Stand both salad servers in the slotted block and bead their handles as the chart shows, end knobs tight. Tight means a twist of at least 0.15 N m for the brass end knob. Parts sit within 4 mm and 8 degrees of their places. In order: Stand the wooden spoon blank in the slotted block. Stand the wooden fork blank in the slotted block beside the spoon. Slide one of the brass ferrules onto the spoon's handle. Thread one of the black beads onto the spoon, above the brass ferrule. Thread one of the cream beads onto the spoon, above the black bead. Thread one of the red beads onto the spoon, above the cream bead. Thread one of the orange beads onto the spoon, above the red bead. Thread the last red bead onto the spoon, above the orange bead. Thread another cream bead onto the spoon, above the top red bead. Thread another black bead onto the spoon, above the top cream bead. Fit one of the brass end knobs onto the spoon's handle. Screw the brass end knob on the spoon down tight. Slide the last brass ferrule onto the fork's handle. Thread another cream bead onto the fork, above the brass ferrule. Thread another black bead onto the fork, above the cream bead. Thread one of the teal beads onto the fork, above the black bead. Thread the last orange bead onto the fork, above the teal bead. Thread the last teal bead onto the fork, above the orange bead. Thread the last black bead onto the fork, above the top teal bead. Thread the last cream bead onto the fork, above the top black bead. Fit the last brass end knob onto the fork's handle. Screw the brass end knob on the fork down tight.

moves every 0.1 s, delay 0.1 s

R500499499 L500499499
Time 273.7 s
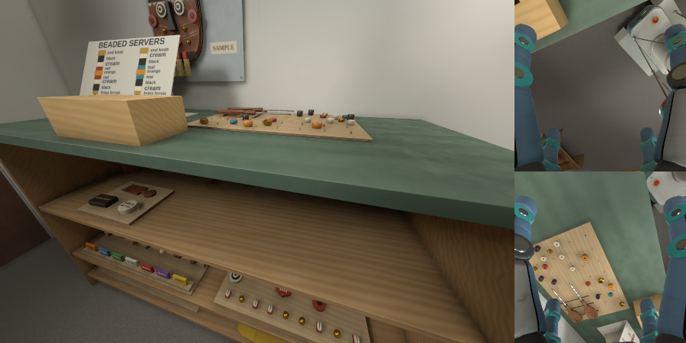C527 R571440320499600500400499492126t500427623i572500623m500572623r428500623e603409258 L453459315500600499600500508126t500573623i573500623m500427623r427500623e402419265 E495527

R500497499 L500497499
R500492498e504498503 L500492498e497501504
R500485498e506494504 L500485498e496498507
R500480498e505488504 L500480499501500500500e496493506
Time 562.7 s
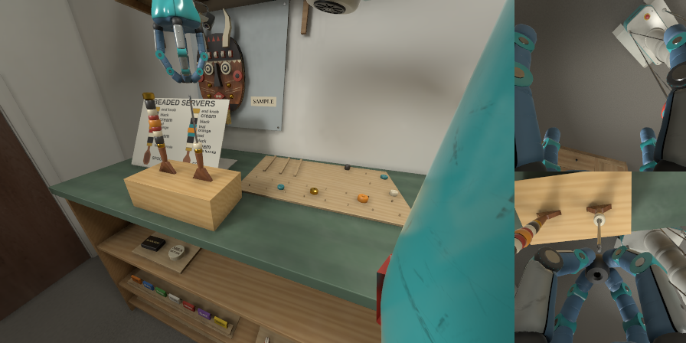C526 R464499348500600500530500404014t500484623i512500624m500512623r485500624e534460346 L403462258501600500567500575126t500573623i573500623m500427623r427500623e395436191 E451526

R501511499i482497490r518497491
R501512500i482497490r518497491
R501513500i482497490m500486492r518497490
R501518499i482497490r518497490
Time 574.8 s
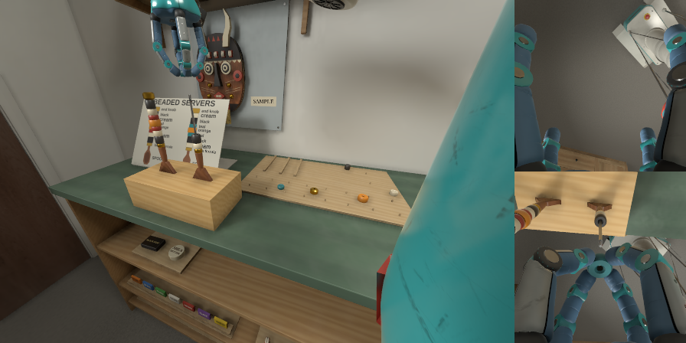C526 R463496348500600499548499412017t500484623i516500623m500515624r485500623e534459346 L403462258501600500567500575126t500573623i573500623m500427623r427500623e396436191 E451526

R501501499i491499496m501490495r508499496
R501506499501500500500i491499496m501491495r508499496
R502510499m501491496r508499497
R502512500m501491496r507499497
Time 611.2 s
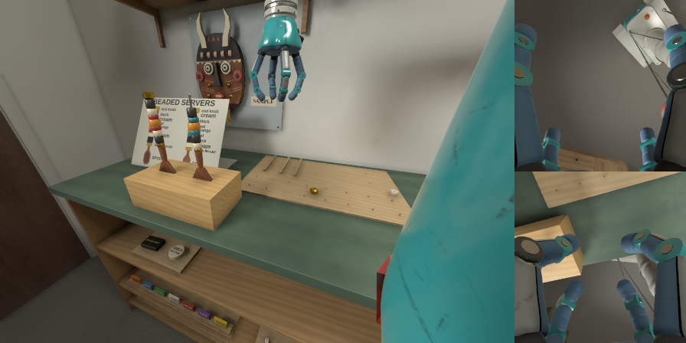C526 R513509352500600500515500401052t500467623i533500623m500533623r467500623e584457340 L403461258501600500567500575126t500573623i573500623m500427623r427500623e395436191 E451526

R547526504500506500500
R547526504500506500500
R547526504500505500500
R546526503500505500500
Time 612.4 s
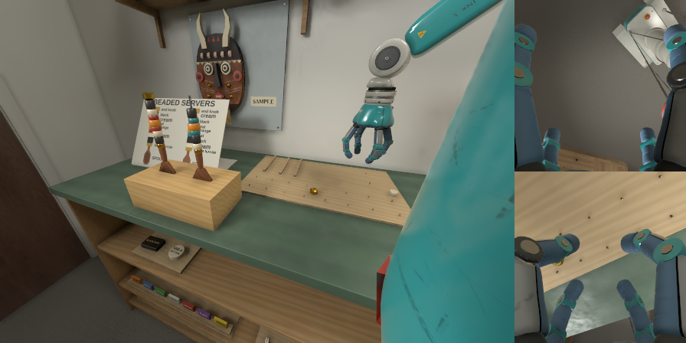C526 R573545357499600500489500401053t500467623i533500623m500533623r467500623e609445314 L403462258501600500567500575126t500573623i573500623m500427623r427500623e395436191 E451526

R544525504500506500500
R542524503500505500500
R537521503501504500500
R531517502501504499500
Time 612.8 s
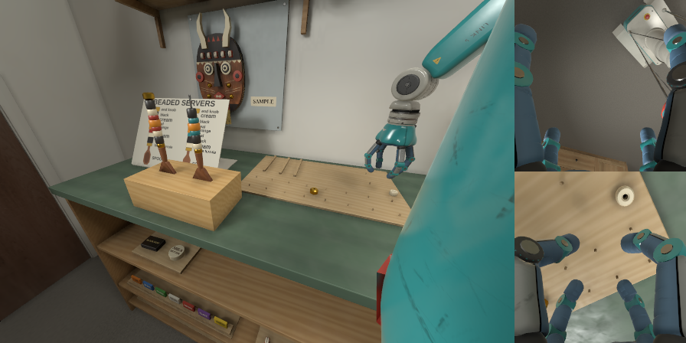C526 R593557359499600500481500402053t500467623i533500623m500533623r467500623e609447316 L403462258501600500567500575126t500573623i573500623m500427623r427500623e395436191 E451526

R524513502500503499500
R518510502500502500500
R510505501
hold
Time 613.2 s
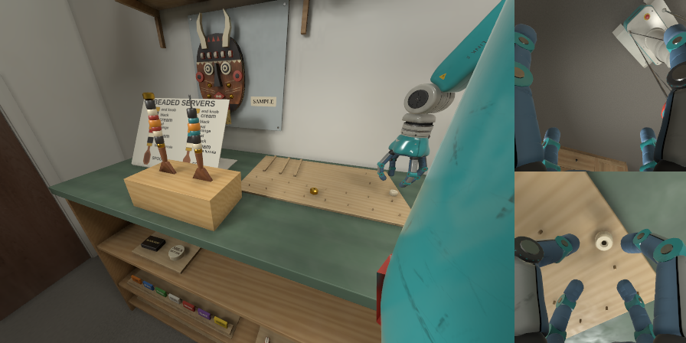C526 R604563360500600500477500403053t500467623i533500623m500533623r467500623e608450319 L403462258501600500567500575126t500573623i573500623m500427623r427500623e395436191 E451526

hold
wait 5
R500499500
hold
hold
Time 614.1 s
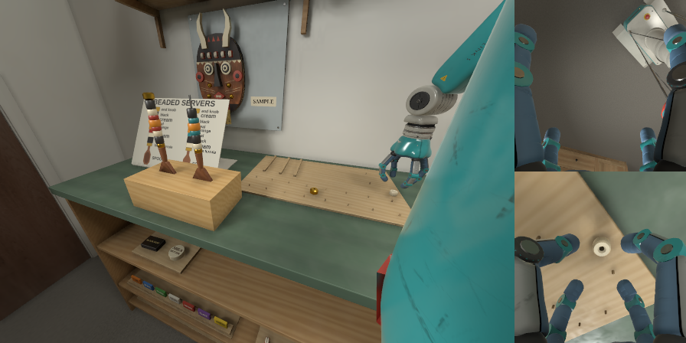C526 R604564360500600500476500403053t500467623i533500623m500533623r467500623e608450319 L403462258501600500567500575126t500573623i573500623m500427623r427500623e395436191 E451526

R499505499t500505500i495500500m500495500r505500500
R499511498
R500515498i495500500r505500500
R500516498t500505500i495500500m500495500r505500500
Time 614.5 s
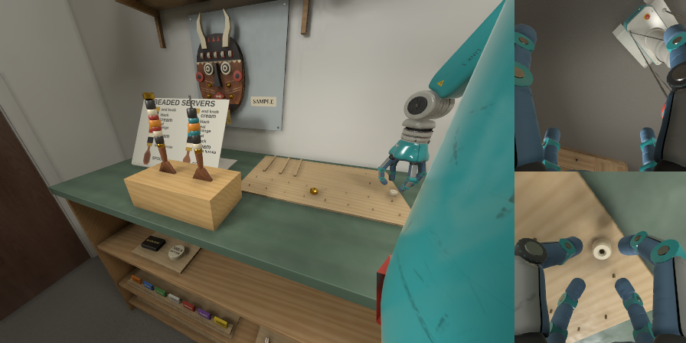C526 R604567359500600500477500403045t500471623i529500623m500529623r471500623e608452320 L403462258501600500567500575126t500573623i573500623m500427623r427500623e395436191 E451526

R500514499i495500500m500495500r505500500
R500511500t500504500i495500500r505500500
R500508500t500504500i495500500m500495500r505500500
R501505499t500504500i495500500m500495500r505500500
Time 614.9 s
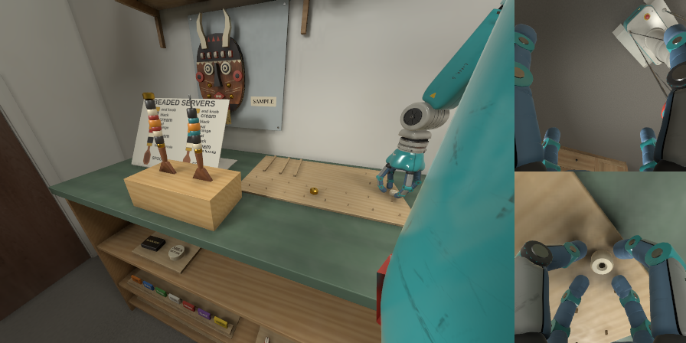C526 R604574359500600500476500403034t500476623i523500623m500524623r476500623e605456325 L403462258501600500567500575126t500573623i573500623m500427623r427500623e395436191 E451526

R501502499t500504500i495500500m500495500r505500500
Rt500505500i495500500m500495500r505500500
Rt500505500i495500500m500495500r505500500
Rt500505500i495500500m500495500r505500500
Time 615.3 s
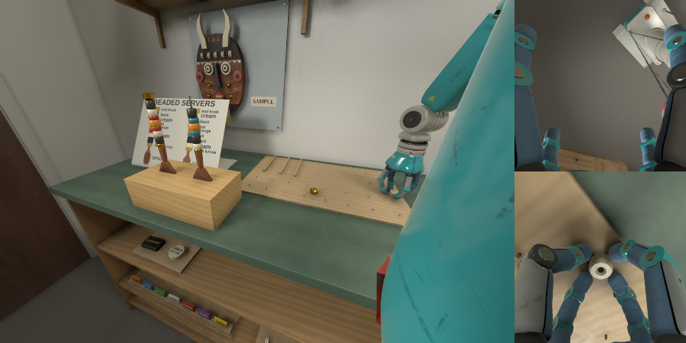C526 R604574359500600501476501403025t500481623i519500623m500519623r481500623e605457325 L403462258501600500567500575126t500573623i573500623m500427623r427500623e395436191 E451526

Rt500505500i495500500m500495500r505500500
Rt500505500i495500500m500495500r505500500
R500498500t500501500i494500500m500497500r505500500
R500492500t500503498i495500497m500495497r505500497
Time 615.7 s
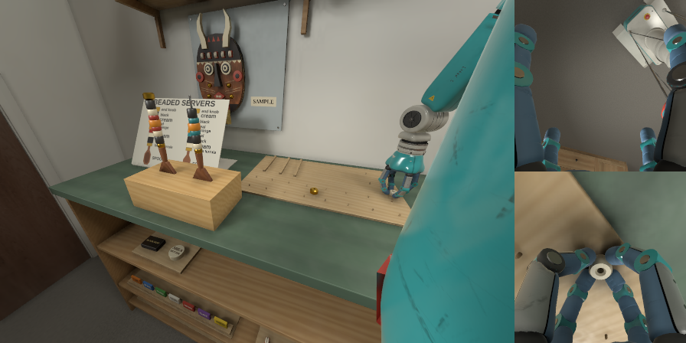C526 R604574359500600500476500403017t500485624i515500624m500516624r485500624e605456325 L403462258501600500567500575126t500573623i573500623m500427623r427500623e395436191 E451526

R499484500t500507496i489500494m500488494r511500494
R496475499t500512494i483500490m500483490r517500490
R491470498t500511494
R484471498500497500500e508486483
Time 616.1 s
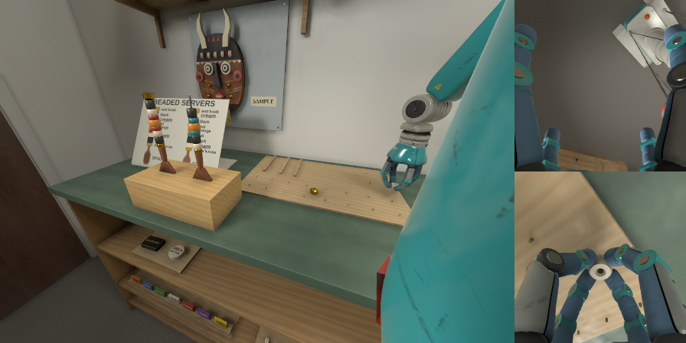C526 R603567359500600501477501403014t500486623i514500623m500514623r486500623e607453322 L403462258501600500567500575126t500573623i573500623m500427623r427500623e395436191 E451526

R477474498499494500500e506489486
R467474497499491500500e504491489
R458472496500490500500
R454470497500490500500
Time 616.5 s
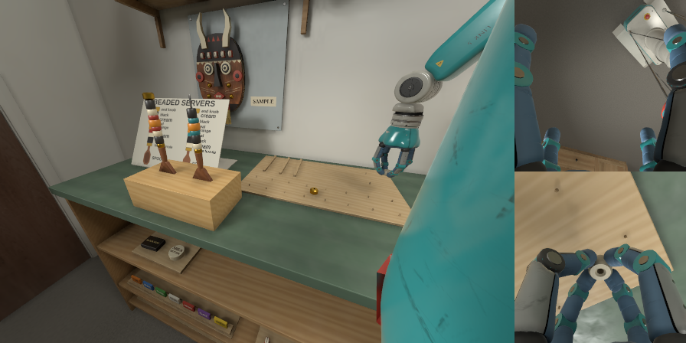C526 R590555358500600500487500401014t500486623i514500623m500514623r486500623e609447315 L403462258501600500567500575126t500573623i573500623m500427623r427500623e395436191 E451526

R454470496500490500500
R453471496500489500500
R453471496500489500500
R453471496500490501500
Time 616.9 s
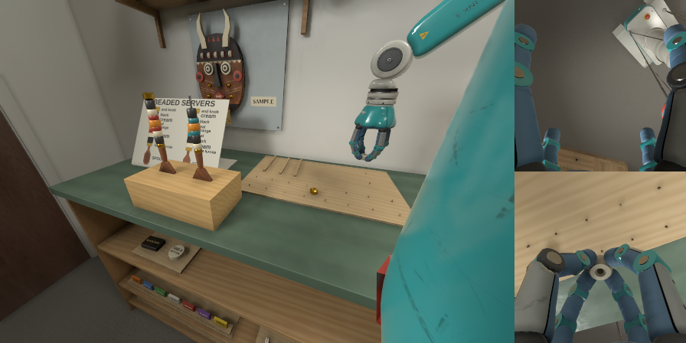C526 R570543356500600500502500400014t500486623i514500623m500514623r486500623e609445314 L403462258501600500567500575126t500573623i573500623m500427623r427500623e395436191 E451526

R453471496500490501500
R454471496499490500500
R454471496499489500500
R453471496500489500500
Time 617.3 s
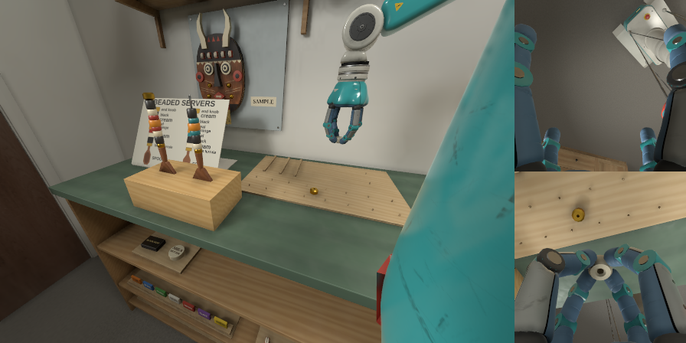C526 R549531355500600500517500402014t500486623i514500623m500514623r486500623e607448319 L403462258501600500567500575126t500573623i573500623m500427623r427500623e395436191 E451526

R453470496500490500500
R453470496500490500500
R454471496500490501500
R454472496500489501500
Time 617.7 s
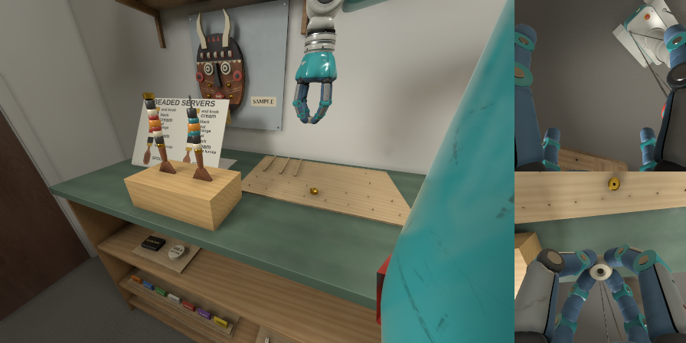C526 R526517353500600500535500406014t500486623i514500623m500514623r486500623e595455333 L403462258501600500567500575126t500573623i573500623m500427623r427500623e395436191 E451526

R455472496500488500500e463508525
R461476496500486500500
R466479497500484500500
R463480497500486500500
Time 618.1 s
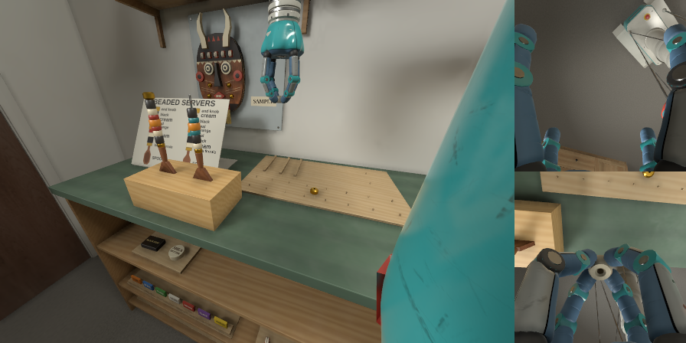C526 R510507352500600500551500414014t500486623i514500623m500514623r486500623e584457340 L402462258501600500567500575126t500573623i573500623m500427623r427500623e396436191 E451526

R456480496500489500500
R451481495500491500500
R449483495501493500500
R449486495501494501500
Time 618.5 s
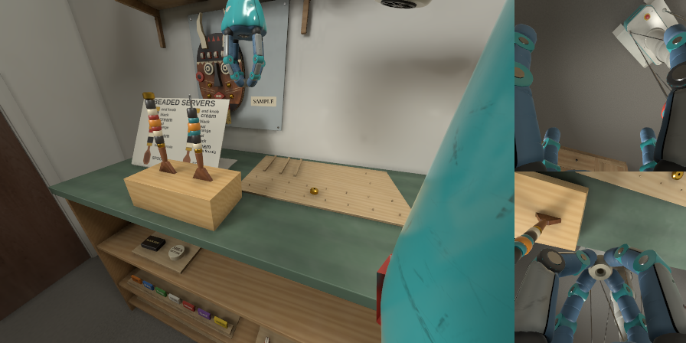C526 R491500350500600499564499423014t500486623i514500623m500514623r486500623e565459347 L403462258501600500567500575126t500573623i573500623m500427623r427500623e396436191 E451526

R452489495500494501500
R458493496500495500500
R464496496500496500500
R472497497501497501500
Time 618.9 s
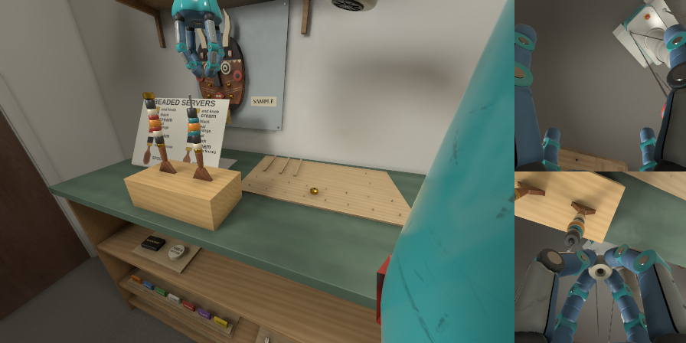C526 R471496349501600499570499428014t500486623i514500623m500514623r486500623e543459347 L403462258501600500567500575126t500573623i573500623m500427623r427500623e396436191 E451526

R480497498501498501500
R490498498
R498499499500499500500
hold
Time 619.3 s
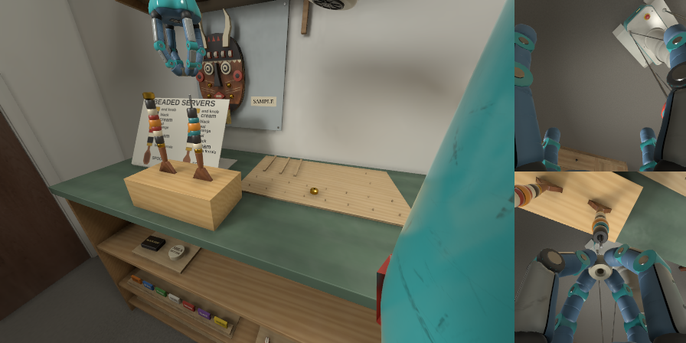C526 R463496348500600500572500430014t500486623i514500623m500514623r486500623e533459346 L403462258501600500567500575126t500573623i573500623m500427623r427500623e396436191 E451526

hold
hold
hold
R501498499
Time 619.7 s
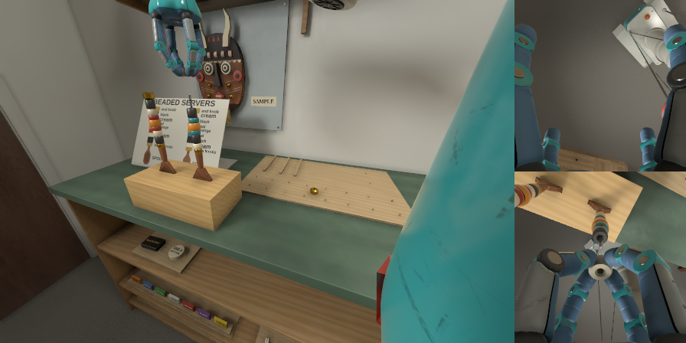C526 R463496348500600500572500431014t500486623i514500623m500514623r486500623e533459346 L403462258501600500567500575126t500573623i573500623m500427623r427500623e396436191 E451526

hold
hold
R501503498
R502508497
R502512498501500500500
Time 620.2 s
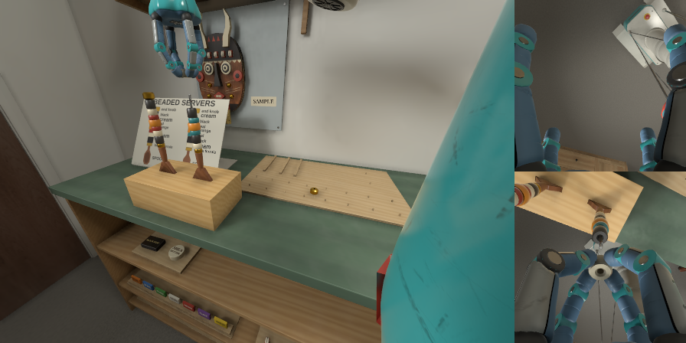C526 R463497348500600500572500431014t500486623i514500623m500514623r486500623e534459346 L403462258501600500567500575126t500573623i573500623m500427623r427500623e396436191 E451526

R501514499
R500513499
R500512499
R501511499
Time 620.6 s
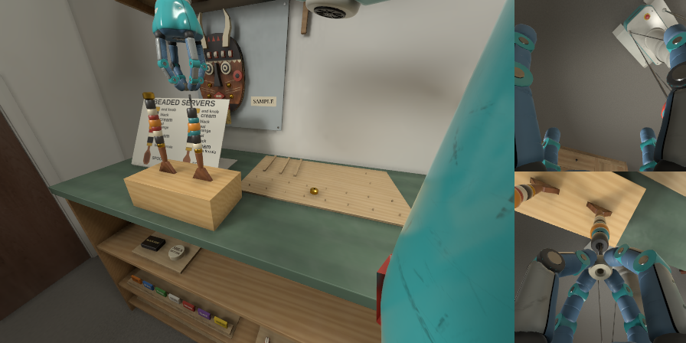C526 R463504348500600500572500431014t500486623i514500623m500514623r486500623e535462347 L403462258501600500567500575126t500573623i573500623m500427623r427500623e396436191 E451526

R501510499
R501511499
R501512499
R501507500
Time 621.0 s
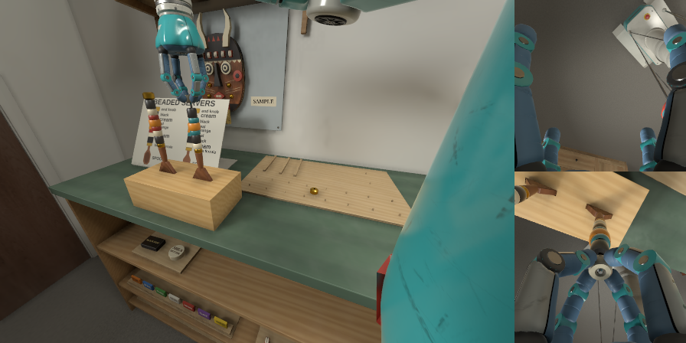C526 R463509348500600500572500431014t500486623i514500623m500514623r486500623e535464347 L403462258501600500567500575126t500573623i573500623m500427623r427500623e396436191 E451526

Ri484499490m500485492
R501499499
hold
Rt500507496i488500493m500489494r512500493
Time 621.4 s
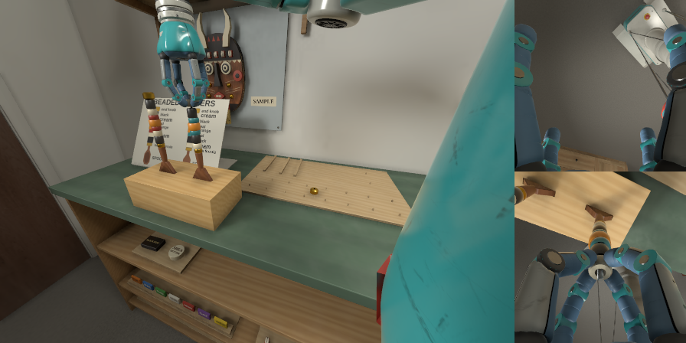C526 R463510348500600500572500431014t500486622i514500622m500514623r486500623e535465347 L403462258501600500567500575126t500573623i573500623m500427623r427500623e396436191 E451526

Rt500502499i496500498m500496498r504500498
R500496499t500499500i501500500m500501500r499500500
R500490499t500498500i502500500m500502500r498500500
R501483499t500497500i503500500m500503500r497500500
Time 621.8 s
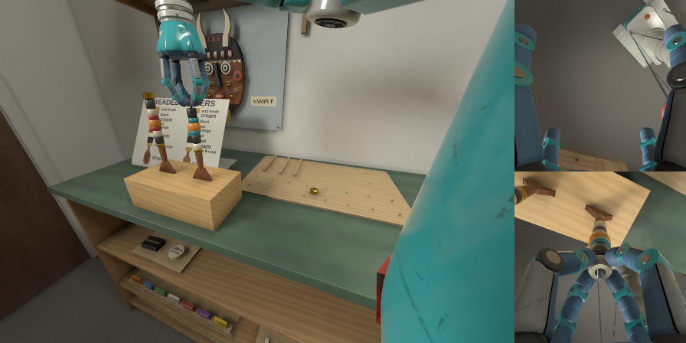C526 R463510348500600500572500431017t500485623i515500623m500515623r485500623e535465347 L403462258501600500567500575126t500573623i573500623m500427623r427500623e396436191 E451526

R505475500t500496500i504500500m500504500r496500500
R510471501t500488500i512500500m500512500r488500500
R523476503500499500500t500483500i518500500m500518500r482500500
R538483505500497500500t500485500
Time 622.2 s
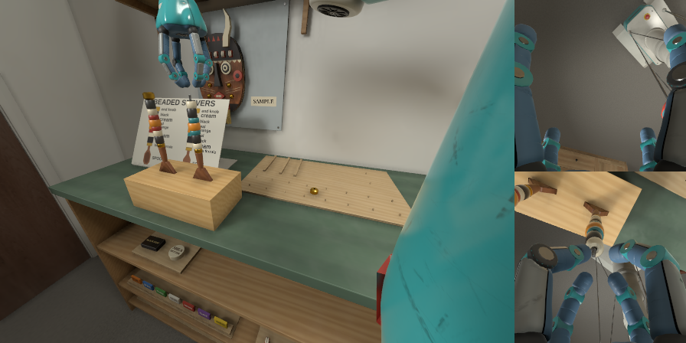C526 R468499348500600501573500431038t500474623i525500623m500525623r475500623e539460347 L403462258501600500567500575126t500573623i573500623m500427623r427500623e396436191 E451526

R548492508499497500500
R552500508499497500500e552495500
R551508508500497500500
R548516507500497500500
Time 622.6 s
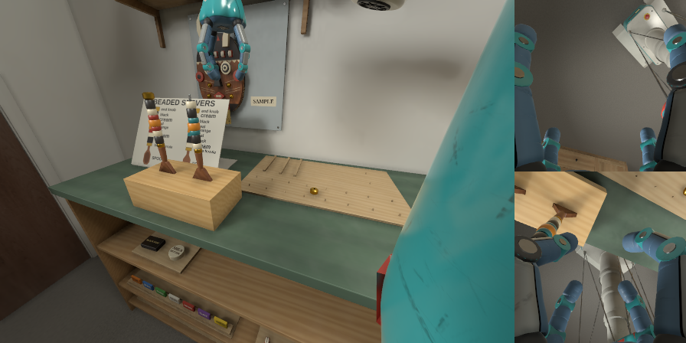C526 R489499352499600501576501435057t500465623i535500623m500535623r465500623e560458347 L403462258501600500567500575126t500573623i573500623m500427623r427500623e395436191 E451526

R544525507499496500500
R540532506499495500500
R536538505500496500500
R532541505500496500500
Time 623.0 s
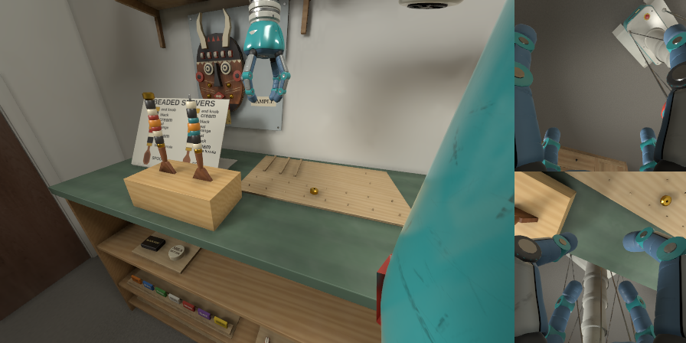C526 R505510354499600500579500439057t500465623i535500623m500535623r465500623e575460344 L403462258501600500567500575126t500573623i573500623m500427623r427500623e395436191 E451526

R531542505500496500500
R531541505500497500500
R531541504500497500500
R531542504500497500500
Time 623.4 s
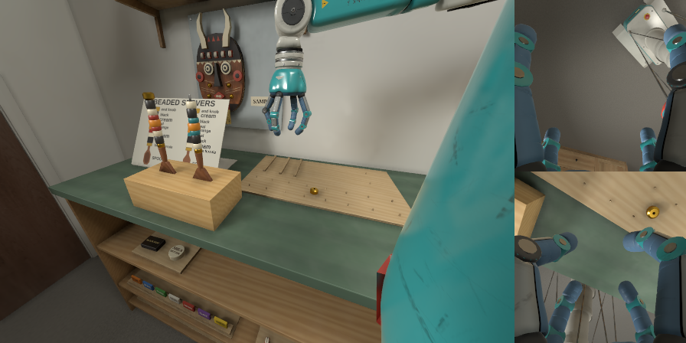C526 R520531357500600500583500444057t500465623i535500623m500535623r465500623e589462339 L403462258501600500567500575126t500573623i573500623m500427623r427500623e395436191 E451526

R531542505500497500500
R531541505500496500500
R529539505500496500500
R527537504500497500500
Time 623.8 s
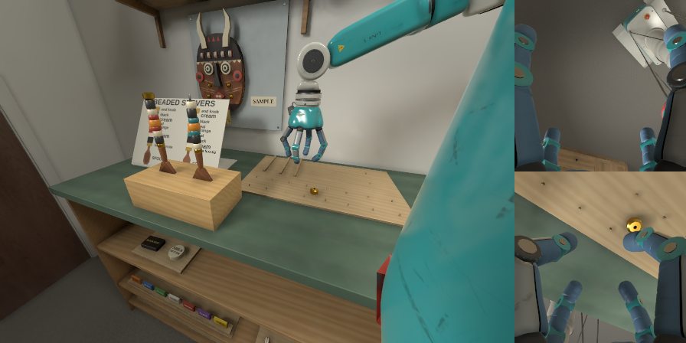C526 R531547359500600500585500448057t500465623i535500623m500535623r465500623e593462337 L403462258501600500567500575126t500573623i573500623m500427623r427500623e395436191 E451526

R524532504500498500500
R521526503500498500500
R516520502
R512515501501499500500
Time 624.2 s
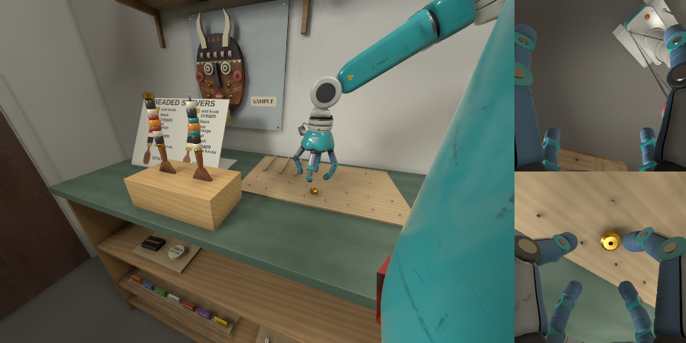C526 R541561360500600499587500451057t500465623i535500623m500535623r465500623e595465336 L403462258501600500567500575126t500573623i573500623m500427623r427500623e395436191 E451526

R506508500
R502502500
hold
hold
hold
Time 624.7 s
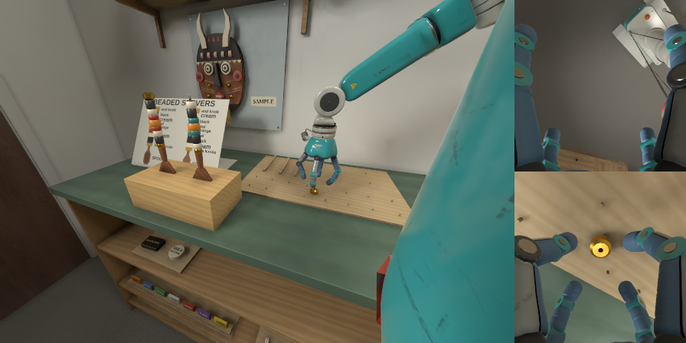C526 R543564361500600500587500452057t500465623i535500623m500535623r465500623e595466336 L403462258501600500567500575126t500573623i573500623m500427623r427500623e395436191 E451526

hold
hold
R500498500
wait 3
R501505499t500504500i496500500m500495500r505500500
R501511499
R501515498t500504500i496500500r505500500
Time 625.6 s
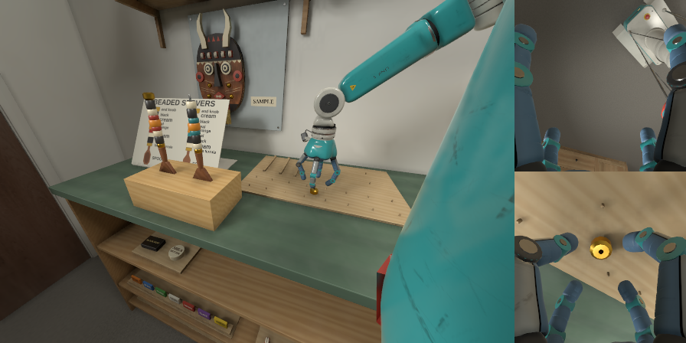C526 R543566361500600500587500452053t500467623i534500623m500533623r467500623e595467336 L403462258501600500567500575126t500573623i573500623m500427623r427500623e395436191 E451526

R501516499t500504500i496500500m500495500r505500500
R501514499t500504500i496500500m500495500r505500500
R500511499t500504500i496500500r505500500e494504504
R500508499t500504500i496500500m500495500r505500500e496503503
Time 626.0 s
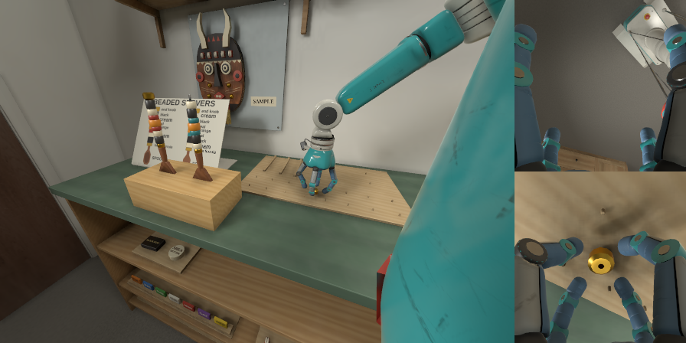C526 R544573360500600500587500451042t500472623i529500623m500527623r473500623e593471338 L403462258501600500567500575126t500573623i573500623m500427623r427500623e395436191 E451526

R499504500t500504500i496500500m500495500r505500500
R502502499t500504500i496500500r505500500
R501500500t500504500i496500500m500495500r505500500
Rt500504500i496500500m500495500r505500500
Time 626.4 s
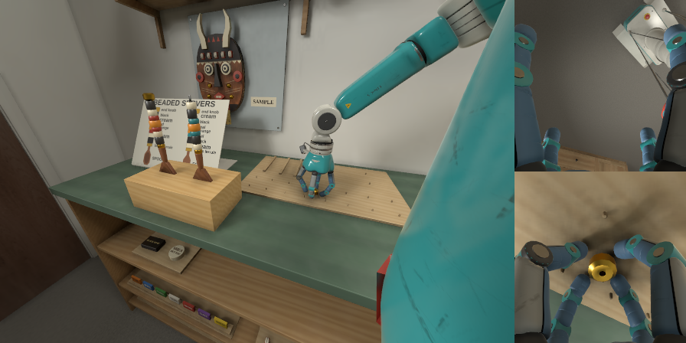C526 R543575360500600500587500452033t500476623i525500623m500523623r478500623e592472339 L403462258501600500567500575126t500573623i573500623m500427623r427500623e395437191 E451526

Rt500504500i496500500m500495500r505500500
Rt500504500i496500500m500495500r505500500
Rt500504500i496500500m500495500r505500500
Rt500504500i496500500m500495500r505500500
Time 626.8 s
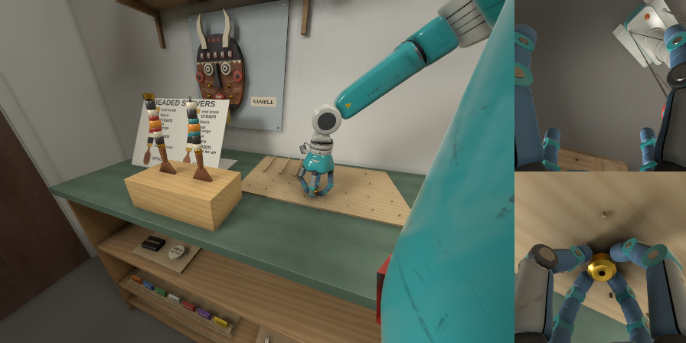C526 R543575360500600500587500452023t500481623i521500623m500518623r483500623e592472339 L403462258501600500567500575126t500573623i573500623m500427623r427500623e395437191 E451526

Rt500499500i496500500m500499500r505500500
Rt500503498i495500498m500494497r505500497
Rt500509496i487500494m500486493r513500493
R501500500t500515493i480500489m500479488r520500488
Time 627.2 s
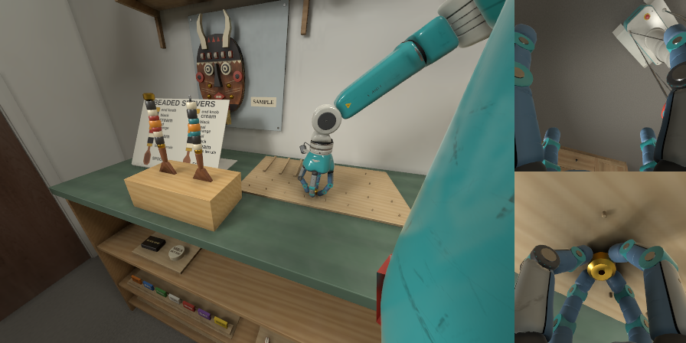C526 R543575360500600500587500452020t500482623i519500623m500516623r485500623e592472339 L403462258501600500567500575126t500573623i573500623m500427623r427500623e395437191 E451526

Rt500514493i480500489
hold
hold
R500491499
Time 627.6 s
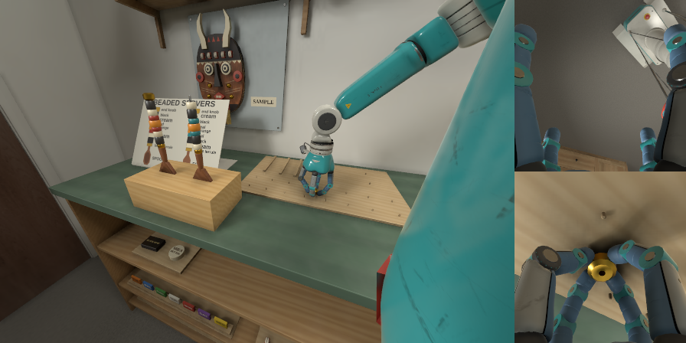C526 R544575360500600500587500452018t500484622i518500622m500515622r486500622e592472339 L403462258501600500567500575126t500573623i573500623m500427623r427500623e395437191 E451526

R500483499
R497474499
R493468499499499500500
R489468498499493500500
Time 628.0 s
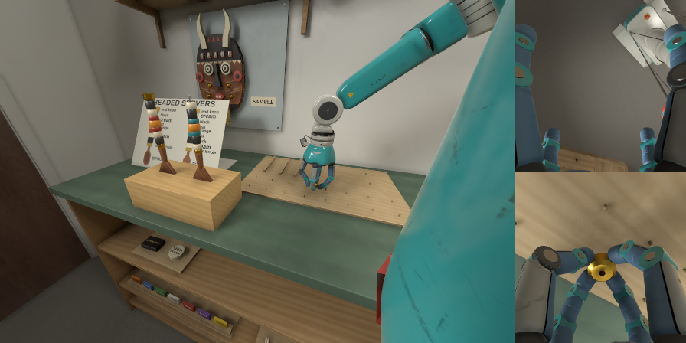C526 R543567360500600500588500452018t500484622i518500622m500515622r486500622e594469337 L403462258501600500567500575126t500573623i573500623m500427623r427500623e395437191 E451526

R485471497500486500500
R484476497500476500500
R483478497500468500500
R479476496500464500500
